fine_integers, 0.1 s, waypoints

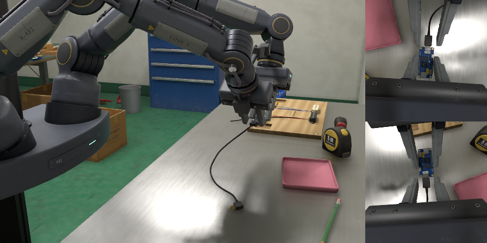R 601 126 897, 7 60 -80, 99 -13 -1, 31. L 610 173 895, -6 -42 -91, -99 14 0, 29. Camera 782 -786 1179, -35 89 -30, 93 37 -1
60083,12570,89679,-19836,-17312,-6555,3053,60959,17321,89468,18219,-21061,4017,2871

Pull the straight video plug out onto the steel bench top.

59981,12571,89711,-19835,-17319,-6550,0,60951,17323,89477,18228,-21112,4007,0
